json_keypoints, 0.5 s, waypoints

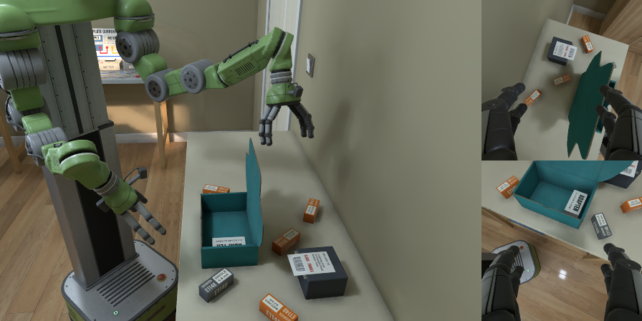R 518 -148 990, 17 47 -87, 94 -34 0, 126, tips 18 -74 147, 18 74 147, -18 74 147, -18 -74 147. L 710 217 1162, 33 -17 -93, -47 -88 0, 115, tips 18 66 147, 18 -65 147, -18 -66 146, -18 66 147. Base. Camera 1166 -566 1604, -54 68 -50, 77 63 2
{"right": {"points": [497.7, -204.8, 1094.3, 449.4, -123.5, 990.4, 586.8, -173.1, 990.5], "thumb": [18.4, -73.9, 146.7], "index": [18.4, 73.7, 146.7], "middle": [-18.4, 73.7, 146.7], "ring": [-18.4, -73.7, 146.7]}, "left": {"points": [670.6, 237.9, 1273.3, 678.1, 157.2, 1161.9, 741.2, 276.9, 1161.6], "thumb": [18.4, 66.0, 146.6], "index": [18.4, -65.3, 147.2], "middle": [-18.4, -65.9, 146.5], "ring": [-18.4, 65.9, 146.8]}, "base": [0.0, 0.0, 0.000]}

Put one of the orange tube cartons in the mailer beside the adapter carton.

{"right": {"points": [497.4, -204.5, 1094.3, 449.0, -123.3, 990.4, 586.5, -172.8, 990.4], "index": [18.4, 73.6, 146.7], "middle": [-18.4, 73.6, 146.7], "ring": [-18.4, -73.6, 146.7]}, "left": {"points": [691.6, 319.5, 1165.1, 725.3, 240.4, 1057.3, 758.6, 372.2, 1056.7], "thumb": [18.4, 65.9, 146.6], "index": [18.4, -65.7, 147.1], "middle": [-18.4, -65.4, 147.2], "ring": [-18.4, 65.8, 146.9]}, "base": [0.2, 0.2, 0.000]}
